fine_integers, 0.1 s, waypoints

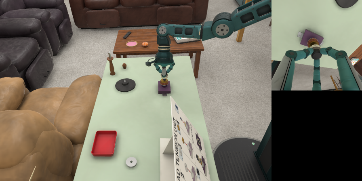R 589 -170 119, -2 -24 -97, -8 -97 25, 26, tips 0 -20 152, 17 10 152, -21 12 152. Base. Camera 673 824 844, 6 -76 -65, -100 -2 -7
58903,-17001,11873,28910,-1208,-137,2596,0,-1989,15189,1689,975,15167,-2117,1222,15233,0,0,0

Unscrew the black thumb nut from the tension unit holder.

58821,-17215,11891,27538,9346,1179,1123,0,-705,14598,242,106,14384,-445,239,14437,-45,0,-3
